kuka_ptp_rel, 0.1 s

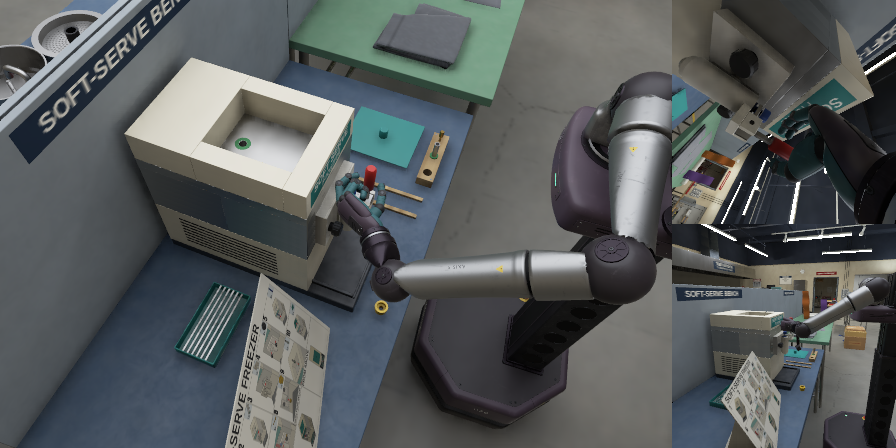R joints -83 93 -58 78 -19 64 36, 507 162 369, -4 -100 -3, 100 -4 0, 40, tips 15 19 124, 23 74 125, 6 75 125, -10 41 62, -22 40 57. Torso joints 898. Base. Camera 405 802 1188, 14 -53 -83, -95 -31 4

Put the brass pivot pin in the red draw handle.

PTP_REL {A1 0.29, A2 -0.05, A3 0.09, A4 -2.19, A5 0.03, A6 1.87, A7 -0.65}
GRIP(41.1)
